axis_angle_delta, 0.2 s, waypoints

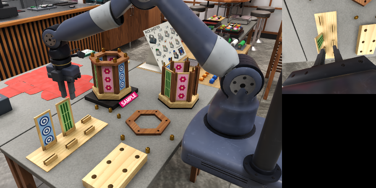R 612 196 208, 0 -1 -100, -98 -18 0, 28. Base. Camera -20 666 628, 47 -73 -49, -84 -54 -1

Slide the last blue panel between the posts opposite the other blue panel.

position: 3.6 8.2 -1.1; rotation: 0.06 -0.04 -1.00 5.5
base: 0.0 0.0 0.0
